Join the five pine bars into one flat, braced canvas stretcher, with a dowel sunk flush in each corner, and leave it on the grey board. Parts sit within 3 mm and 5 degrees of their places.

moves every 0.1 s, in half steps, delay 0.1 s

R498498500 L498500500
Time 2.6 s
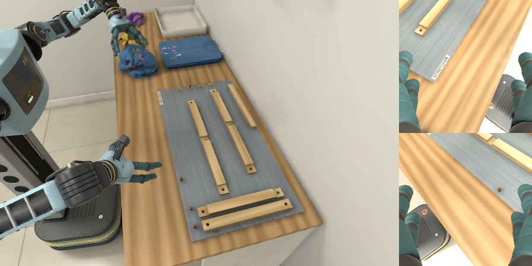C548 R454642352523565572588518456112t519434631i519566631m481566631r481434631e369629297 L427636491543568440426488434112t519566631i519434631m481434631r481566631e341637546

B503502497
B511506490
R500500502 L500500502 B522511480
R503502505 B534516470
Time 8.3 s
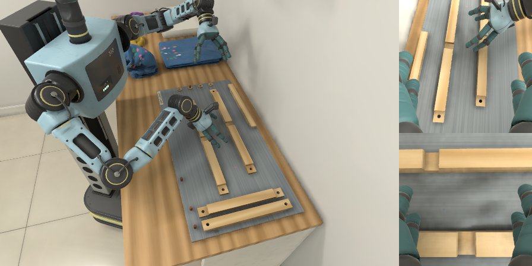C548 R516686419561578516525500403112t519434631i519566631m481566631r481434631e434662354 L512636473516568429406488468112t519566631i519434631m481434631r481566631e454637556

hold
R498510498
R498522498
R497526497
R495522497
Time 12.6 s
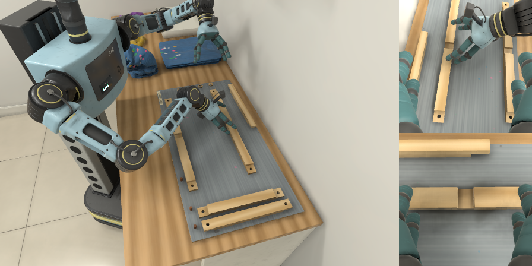C548 R527686436568571518525500403112t519434631i519566631m481566631r481434631e445655365 L512636473516568429406488468112t519566631i519434631m481434631r481566631e454637556

R500510498
R504522499
R504532499
R504532501
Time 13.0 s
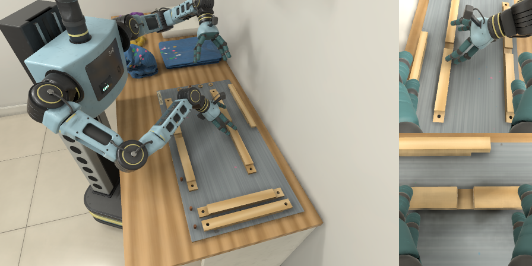C548 R528688436568571518525500403112t519434631i519566631m481566631r481434631e445656365 L512636473516568429406488468112t519566631i519434631m481434631r481566631e454637556

R506524501
R508514502
R516508500
R521502497
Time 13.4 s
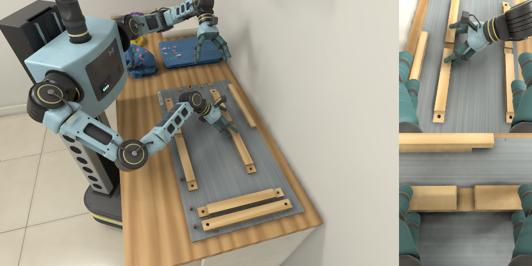C548 R529692437568571518525500403112t519434631i519566631m481566631r481434631e445657366 L512636473516568429406488468112t519566631i519434631m481434631r481566631e454637556

R526500495
R528498496
R528498496
R530498496
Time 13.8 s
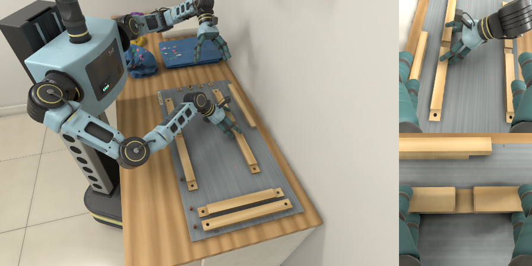C548 R534692436568571518525500403112t519434631i519566631m481566631r481434631e446655368 L512636473516568429406488468112t519566631i519434631m481434631r481566631e454637556

R528498496
R526498495
R517498496
hold
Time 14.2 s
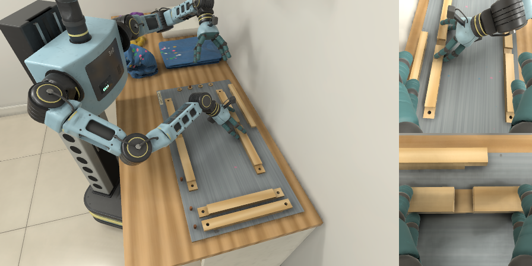C548 R538692436568571518525500403112t519434631i519566631m481566631r481434631e448654370 L512636473516568429406488468112t519566631i519434631m481434631r481566631e454637556

R502498498
hold
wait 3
R502498498
R506498499
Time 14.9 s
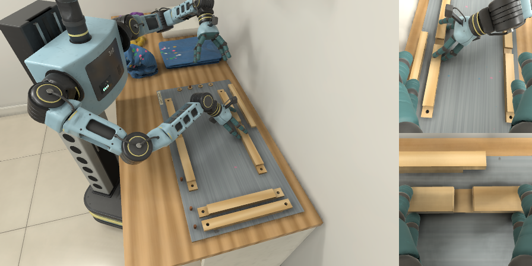C548 R539692436568571518525500403112t519434631i519566631m481566631r481434631e448654371 L512636473516568429406488468112t519566631i519434631m481434631r481566631e454637556

R508498500
R506498499
hold
hold
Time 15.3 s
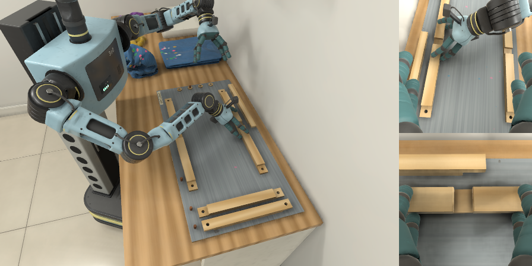C548 R540692436568571518525500403112t519434631i519566631m481566631r481434631e449653372 L512636473516568429406488468112t519566631i519434631m481434631r481566631e454637556

hold
R493494496t500506500i500494500m500494500r500506500 L511516496504502499500t500494500i500506500m500506500r500494500
R489488495t500512500i500488500m500488500r500512500 L524532495506502499500t500488500i500512500m500512500r500488500
R491480496t500512500m500488500r500512500 L524532495506502499500t500488500i500512500m500512500r500488500
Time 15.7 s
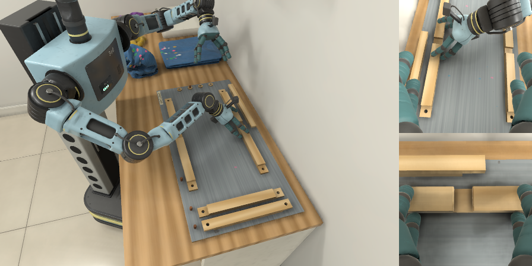C548 R540691436568571518525500403105t519440631i519561632m481562631r481439631e448653371 L514638473515569429406489468106t519560631i519439631m481439631r481561631e455637556

R495470497t500511500i500489500m500489500r500511500 Lt500489500i500511500m500511500r500489500
R497452495t500511500i500489500m500489500r500511500 Lt500489500i500511500m500511500r500489500
R497436487t500511500i500489500m500489500r500511500 Lt500489500i500511500m500511500r500489500
R496436452t500511500i500489500m500489500r500511500 Lt500489500i500511500m500511500r500489500
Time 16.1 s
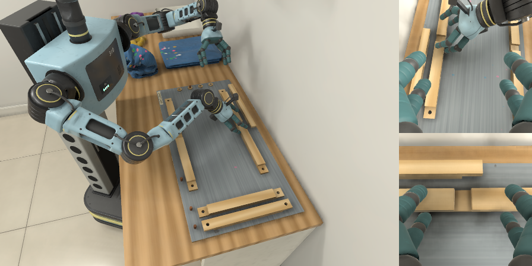C548 R540686435568571518525500403081t519452631i519550632m481550631r481450631e449652370 L516640473515570430406489469082t519548631i519450631m481450631r481550631e456637555

R497448413t500511500i500489500m500489500r500511500 Lt500489500i500511500m500511500r500489500
R498464379t500511500i500489500m500489500r500511500 Lt500489500i500511500m500511500r500489500
R499480360t500511500i500489500m500489500r500511500e462498412 L503504497t500489500i500511500m500511500r500489500
R500490354t500505500i500489500m500488500r500512500 L524530495506502499500t500488500i500512500m500512500r500488500
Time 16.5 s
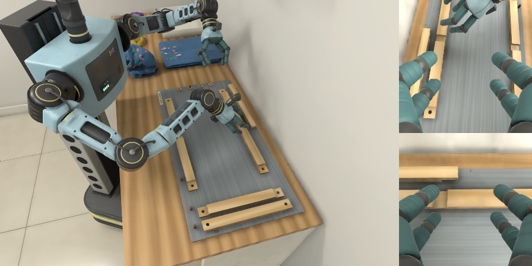C548 R539678419568571518525500403053t519467631i519536632m481536631r481464631e446649357 L516641473515570430406489469053t519533631i519464631m481464631r481536631e456637555

R498496352t500505500i500495500m500495500r500505500 L549560492513502499500t500493500i500512500m500512500r500488500
R501496351t500504500i500495500m500495500r500505500 L568584489517504498500t500494500i500505500m500505500r500495500
R501496351t500504499i500495499m500496499r500504499 L579596485521506499500t500496500i500506500m500506500r500494500
R499496350t500508498i500487497m500488497r500513497 L582600483521506497500t500496499i500505499m500505499r500495499
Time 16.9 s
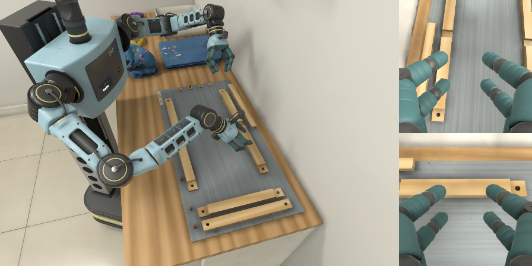C548 R540678398568571518526500403042t519472632i519530632m481530631r481470632e440648347 L524650472514574434405491470036t519525631i519473632m481473632r481527632e460640551

R499494350t500501500i500498500m500498500r500502500 L581602485521506497500t500492498i500512497m500512497r500488497
R497496350i500501500 L581602485521504497500t500500499i500502500m500502500r500498500
R498494352t500497501 L581602485521504497500t500502500
R498496352 L579600487521504497500i500496501m500496501r500504501
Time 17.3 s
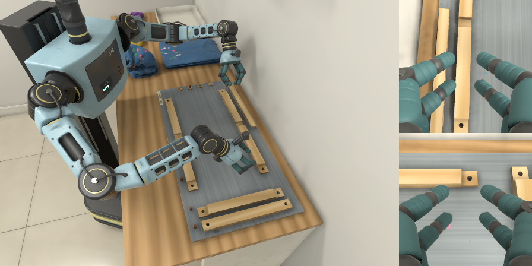C548 R540677374568571518526500403035t519474631i519525631m481526631r481475631e432645337 L537667470512581442404495472024t519520630i519480630m481480630r481520630e468646542

R498494352 L572598488519504496500
R498494354 L553586491515504495500
R498494362 L532570495
R498496383 L515544499
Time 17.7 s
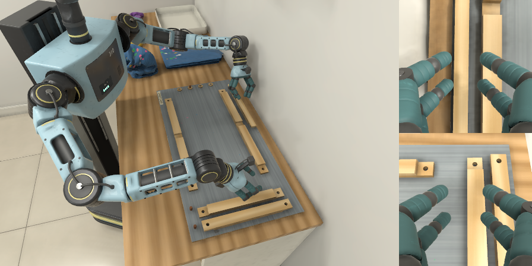C548 R540677348568571518526500403037t519473631i519527631m481527631r481474631e426642330 L549683468512586450403499475030t519523631i519477631m481477631r481523631e475649530

R498496409 L504522501502500498500
R496496444
R498498471
R498498489
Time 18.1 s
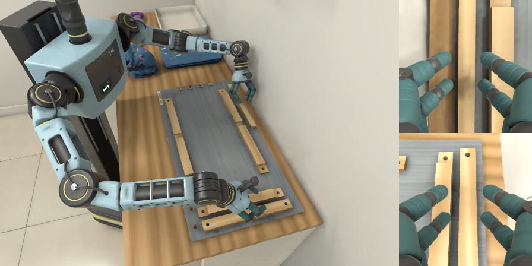C548 R540676336568571518526500403037t519473631i519527631m481527631r481474631e426641329 L550686468512586451403500475030t519523631i519477631m481477631r481523631e475650529

hold
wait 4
R497498503 L496498499
hold
hold
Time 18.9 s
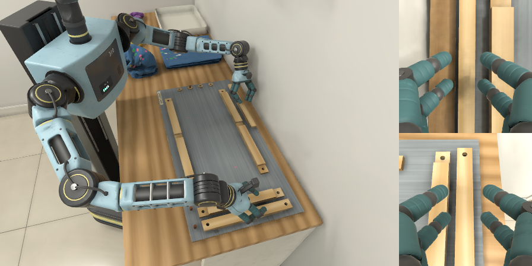C548 R540676336568571518525500403037t519473631i519527631m481527631r481474631e426641329 L550686468512586451403500475030t519523631i519477631m481477631r481523631e475650529

R498500502 L498498502
L498498502
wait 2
L498506500
L498516500
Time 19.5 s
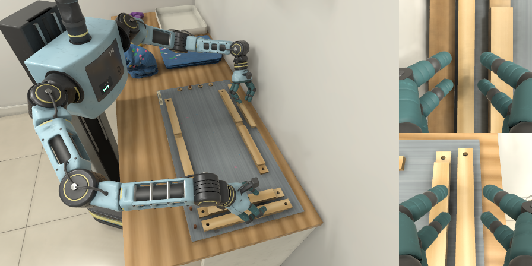C548 R540676336568571518525500403037t519473631i519527631m481527631r481474631e426641329 L550686468512586451403500475030t519523631i519477631m481477631r481523631e475650529

L498524500
L498526500t500495501i500505500m500505500r500495500
L498522500t500491501
L498518500t500496500i500505500m500505500r500495500
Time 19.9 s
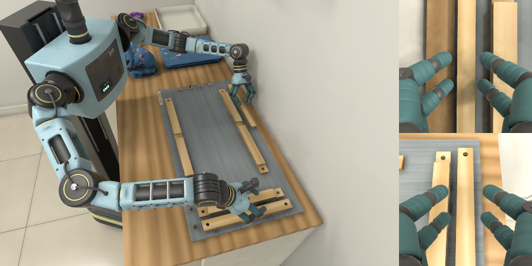C548 R540676336568571518525500403037t519473631i519527631m481527631r481474631e426641329 L550690468512586451403500475027t519521631i519478631m481478631r481522631e475651529

Lt500495500i500505500m500505500r500495500
Lt500498499i500501499m500502499r500498499
L498502502t500493498i500508497m500509497r500491497
Lt500488495i500516493m500518493r500482493
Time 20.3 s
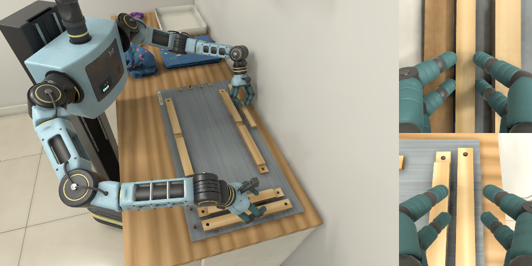C548 R540676336568571518525500403037t519473631i519527631m481527631r481474631e426641329 L550691467512586451403500475016t519515631i519483631m481481631r481519631e475651529

Lt500485493i500522490m500524489r500476489
L498498502t500490495i500516492
L498488502t500497499i500505498m500518493r500482493
L498474502t500504502i500495502m500508497r500492497
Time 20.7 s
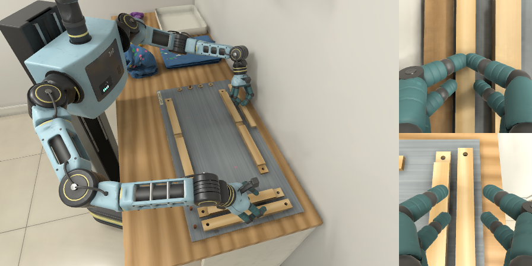C548 R540676336568571518525500403037t519473631i519527631m481527631r481474631e426641329 L550692468512587451403500475000t519506627i519495626m481483631r481517631e474651529

L496452499500498500500t500507503i500490504m500503499r500497499
L493436494500494500500i500491503
L483432484498480502500t500501500i500499500m500510497r500491497
L471442473495468503500t500494497i500509496m500516494r500484494e491500512
